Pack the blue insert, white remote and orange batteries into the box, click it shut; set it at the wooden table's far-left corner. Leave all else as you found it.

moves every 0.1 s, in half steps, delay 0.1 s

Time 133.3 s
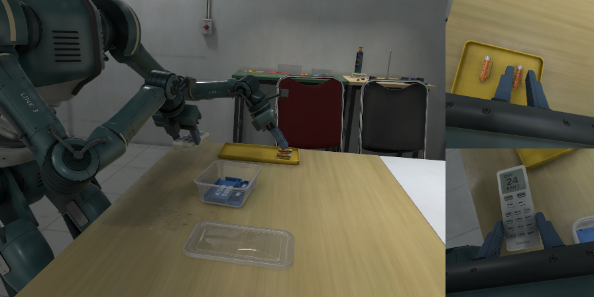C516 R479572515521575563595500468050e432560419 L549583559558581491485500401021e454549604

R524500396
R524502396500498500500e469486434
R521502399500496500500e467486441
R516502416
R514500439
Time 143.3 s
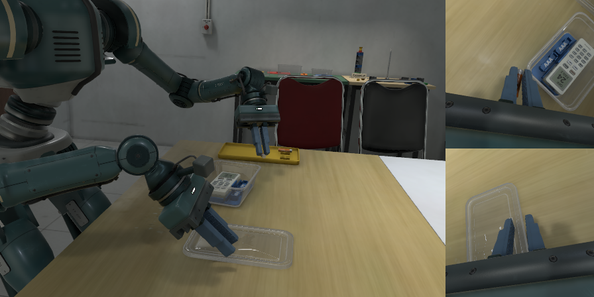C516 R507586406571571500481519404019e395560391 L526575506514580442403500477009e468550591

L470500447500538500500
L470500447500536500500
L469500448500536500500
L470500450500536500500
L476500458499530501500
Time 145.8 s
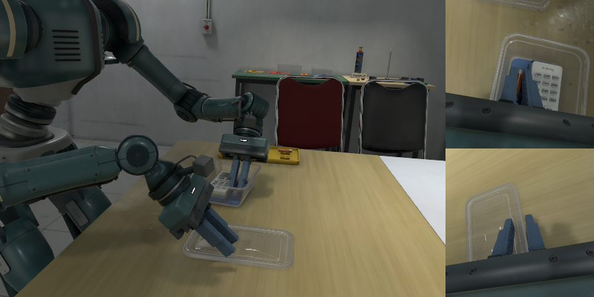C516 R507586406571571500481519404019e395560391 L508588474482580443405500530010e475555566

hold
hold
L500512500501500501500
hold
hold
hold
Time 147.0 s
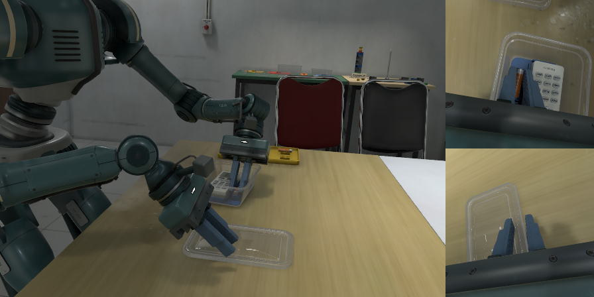C516 R507586406571571500481519404019e395560391 L509588474481580443405499530012e475555566

L500476503500500500500
L500490506501500501497
hold
L501502501500500500497
L500506500
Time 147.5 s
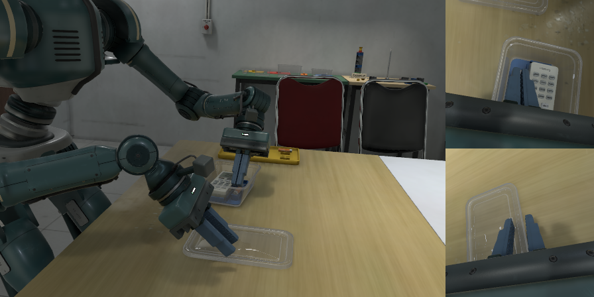C516 R507586406571571500481519404019e395560391 L509584475481580443405499530000e476554566

L500510500
L500518500
L499524501
L499530501
L497536500503500500500
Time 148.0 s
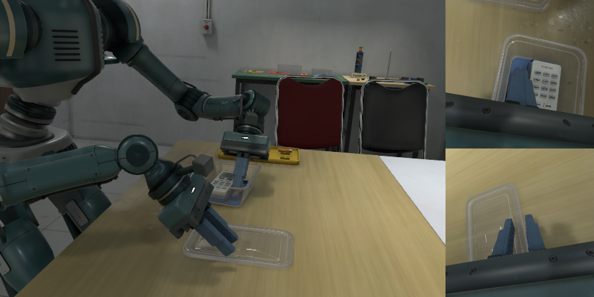C516 R506586406571570500481519404019e395560391 L509587475482580443405500530000e476555567

L497532500
hold
hold
hold
L497544500
L497554500
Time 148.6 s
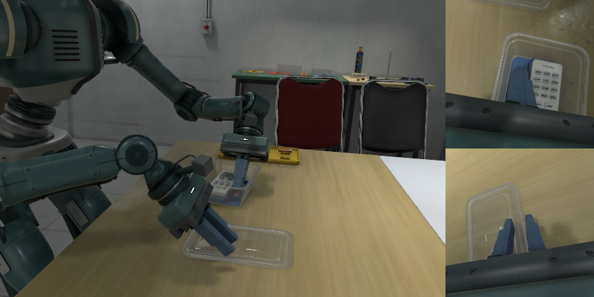C516 R506586407571570500481519404019e395560391 L509587475482579442405501530000e475555567

L496556502
hold
hold
hold
L497542500506500503500
L499528501504500501500
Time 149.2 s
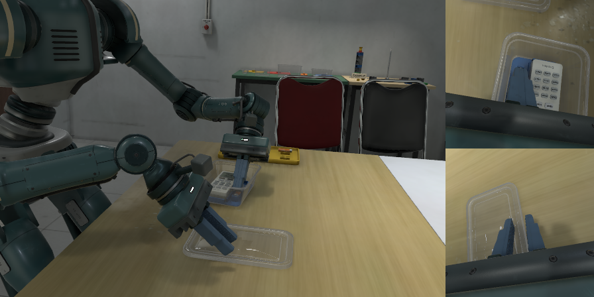C516 R506586407571570500481519404019e395560391 L509587475482578441405502530000e475555567

L500514500503500500500
L500502500
L499478499
L499452499503498500500
L505434515503490500500e512484511
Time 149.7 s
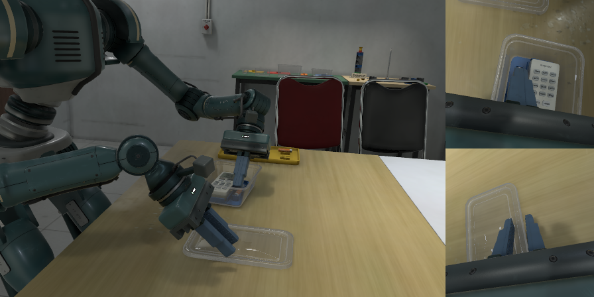C516 R507586406571571500481519404019e395560391 L509584475482579441405501530000e476554567

L511436535503482500500e504486528
L518462553500474500500
L524488564499466499521
L526502571497464497500
L526504571496464499500
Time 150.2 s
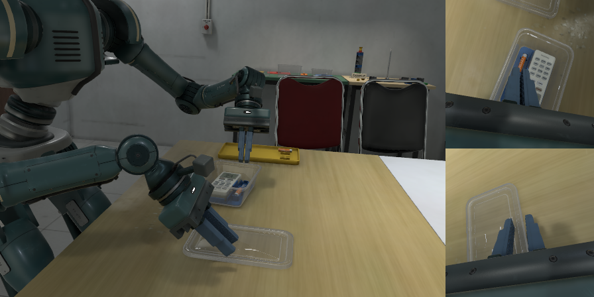C516 R507586406571571500481519404019e395560391 L514573487496580439400501508008e475551577

L526504571496462499500
L529502571497462497500
L527502573497464497500
L527502573497464497500e459492552
L527502573497464497500
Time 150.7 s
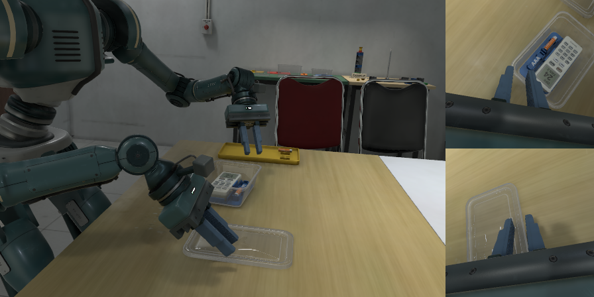C516 R507586406571571500481519404019e395560391 L521574507519577439404503473021e464549595

L526502574497464497500
L526502574496464499500
L526502574496464499500
L526504574497462497500
L525502576497462497500
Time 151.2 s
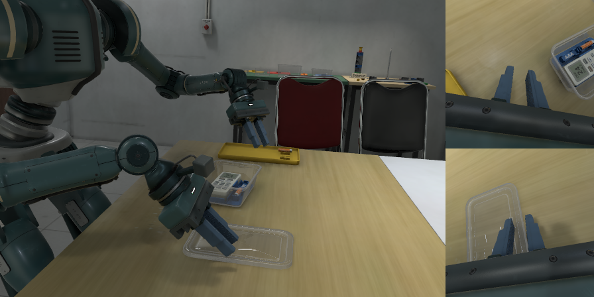C516 R507586406571571500481519404019e395560391 L528574527540575447418503442021e454545607

L525502576499464499500
L526502577499464499500e469490521
L526502577497462497500
L525502576497462497500
L523502577497464497500
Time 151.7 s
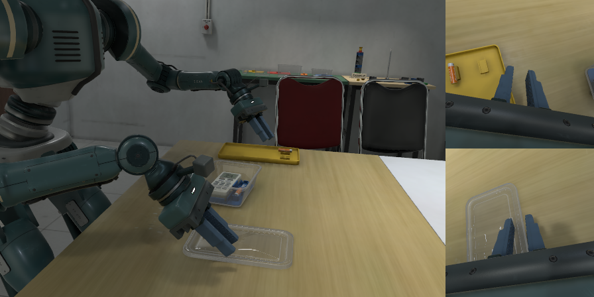C516 R507586406571571500481519404019e395560391 L535574548558572462444502417021e445541615

L523504577497464497500
L523504577497462497500
L525504576499464499500
L530514567499468499500
L534528554499472499500
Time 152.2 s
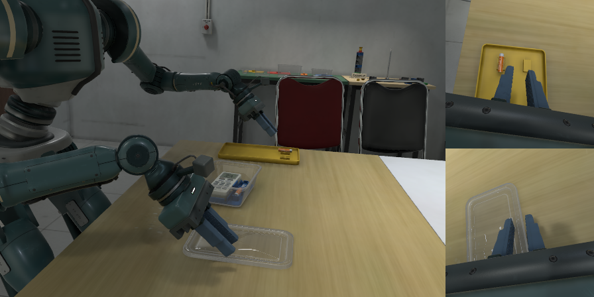C516 R507586406571571500481519404019e395560391 L541575569569570482474500403021e439543616

L536538529499484499500
L533538506
L520524497
hold
hold
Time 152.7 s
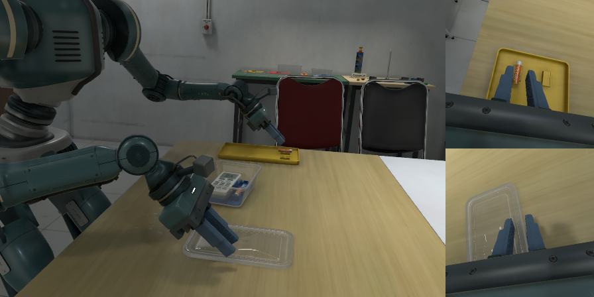C516 R507586406571571500481519404019e395560391 L549583574571570488484500401021e441548611

hold
L506512500501498501500
L511524500
L510526498
L506520500
L503514500
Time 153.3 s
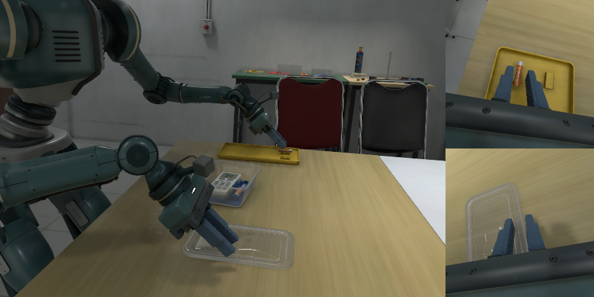C516 R507586406571571500481519404019e395560391 L551587574570570489485500401021e443550609

hold
L500500500
L499498499500500500495
hold
L500500500500500500495
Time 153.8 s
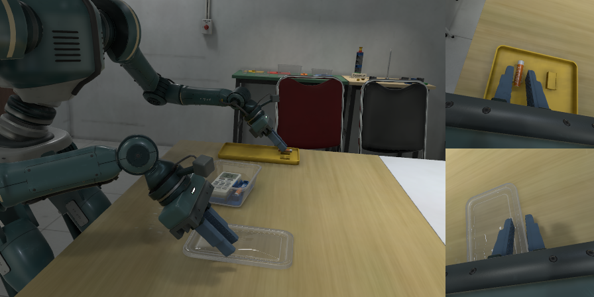C516 R507586406571571500481519404019e395560391 L551589573570570489484500401017e443551608

hold
L500500500500500500497
hold
L500500500500500500497
hold
hold
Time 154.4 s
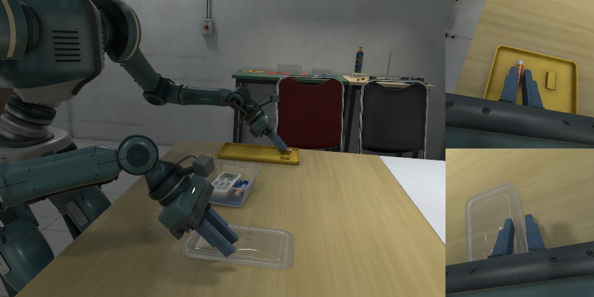C516 R507586406571571500481519404019e395560391 L551589573570570489484500401009e443551608

hold
L501472501
L500444497
L495432485500508500500
L488438469500520500500
L483460457500530500500
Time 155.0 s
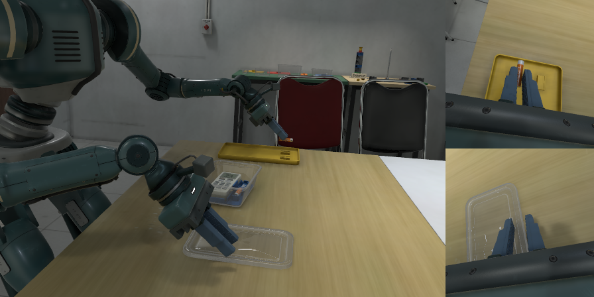C516 R507586406571571500481519404019e395560391 L550577571570570486480500402009e444547611

L479486444500534500500
L476500438500536500500
L476500438500538500500
L476500438499538501500
L477500440499538501500
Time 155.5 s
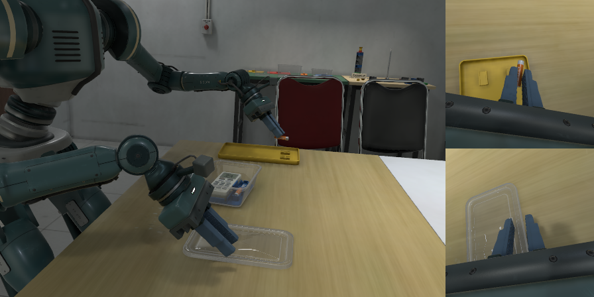C516 R507586406571571500481519404019e395560391 L544574556562570464450500414009e445542614

L476500441500538500500
L473500441500538500500
L472500440500538500500
L473500441500538500500
L473500441499538501500
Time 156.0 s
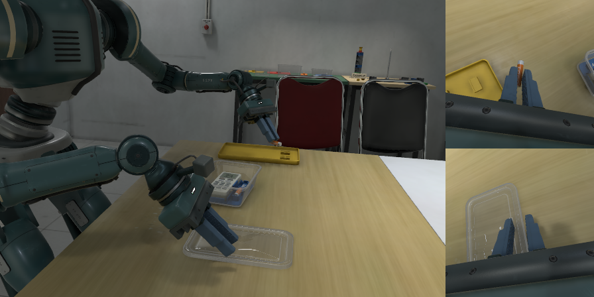C516 R507586406571571500481519404019e395560391 L537574540545571445423501437009e450541612

L473500441499536501500
L473502441500536500500
L472500443500538500500
L473500444500538500500
L473500444500538500500
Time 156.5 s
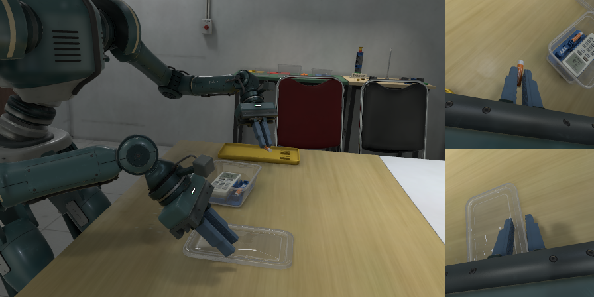C516 R507586406571571500481519404019e395560391 L529574524523570433405500467009e456545606

L470500444499538501500
L472500446499536501500
L472500446500536500500
L472500446500538500500
L472500446500538500500
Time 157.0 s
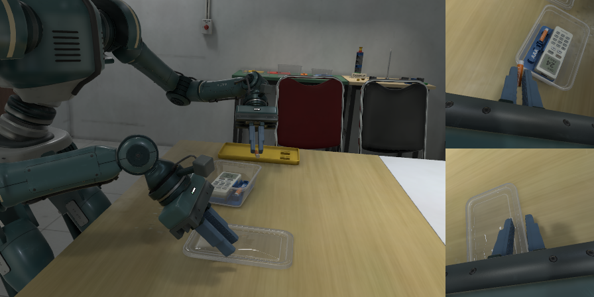C516 R507586406571571500481519404019e395560391 L522574509499570429400500502009e464548596

L472500448500536500500
L476500458500528500500
L482500469500522500500
L491500483
hold
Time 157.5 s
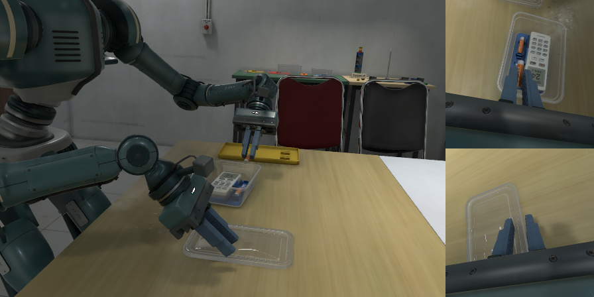C516 R507586406571571500481519404019e395560391 L516574498479570432404500529009e472550585

L500500500500500500500
hold
L500502497
L497518483
L494534469
L492550470
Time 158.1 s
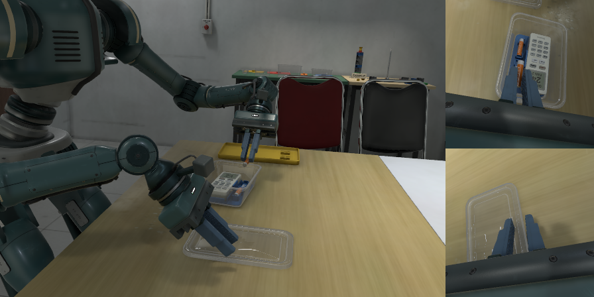C516 R507586406571571500481519404019e395560391 L515577495479570432404500529009e472551584

L495554482
L498544493
L500528497
L500512497
L498506496
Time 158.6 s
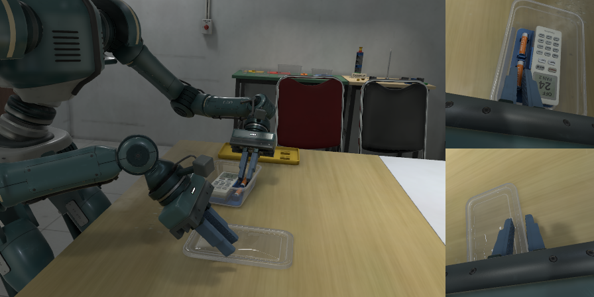C516 R507586406571571500481519404019e395560391 L514587491479570432404500529010e471555580

hold
hold
L499512499
L499518499e494510492
L497518500
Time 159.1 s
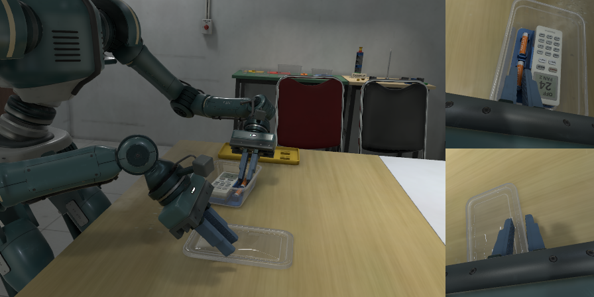C516 R507586406571571500481519404019e395560391 L514588491479570432404500529010e471555579

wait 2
L500506500
L500502500501500501503
L500500500
L500496500500500500500
L500482500
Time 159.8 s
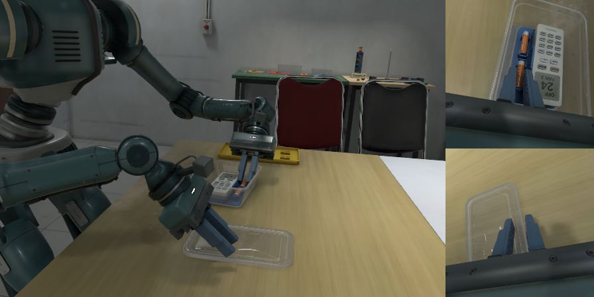C516 R507586406571571500481519404019e395560391 L514588491479570432404500529012e470556579

L501470499500500500496
L498476490
L495490485
L495500487500500500497
hold
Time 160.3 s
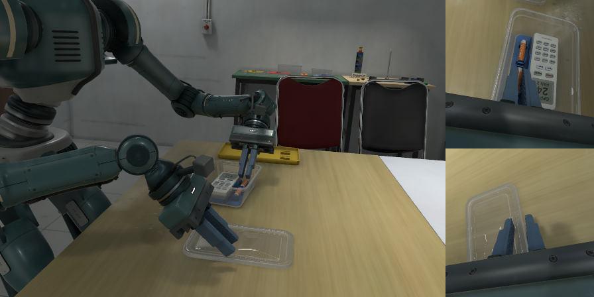C516 R507586406571571500481519404019e395560391 L514584489479570432404500529007e471555578

L499506499
L500510500
L500518500
L500524500
L499526501
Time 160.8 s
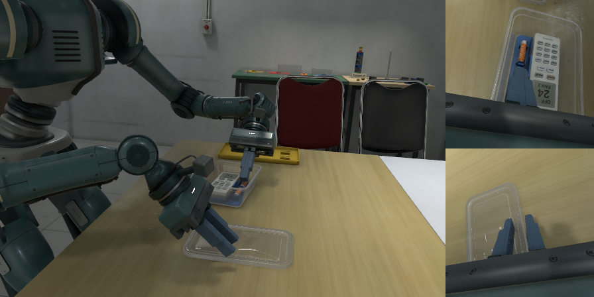C516 R507586406571571500481519404019e395560391 L513586488479570432404500529000e471555578

L497532503
L497532503
hold
hold
L496532504
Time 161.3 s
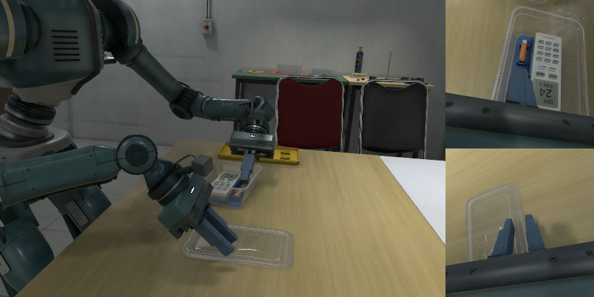C516 R506586406571570500481519404019e395560391 L514587488480568430404502529000e470556577

L496534504
L496544504
L496554504509500503500
L496556504
hold
hold
